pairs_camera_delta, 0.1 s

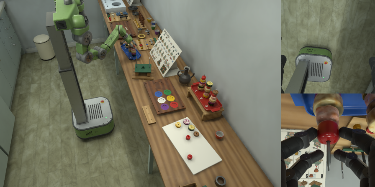R -63 -483 2107, 52 41 74, -41 -64 65, 28, tips 19 -21 146, 18 22 147, -18 16 145, -18 -15 145. L -689 -847 2438, 0 70 71, 93 -26 26, 126, tips 18 74 147, 18 -74 147, -18 -74 147, -18 74 147. Base. Camera 2141, 0 -70 -71

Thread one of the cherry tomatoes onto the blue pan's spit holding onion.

R: position x=+0 y=+0 z=-1 rotation rx=+0.0 ry=+0.0 rz=+0.0 grip=+2 thumb thumb_x=+0 thumb_y=-2 thumb_z=+0 index index_x=+0 index_y=+0 index_z=+0 middle middle_x=+0 middle_y=+2 middle_z=+0 ring ring_x=+0 ring_y=-2 ring_z=+0 | L: position x=+0 y=+0 z=+0 | base forward=+0 left=+0 turn_left=+0.0
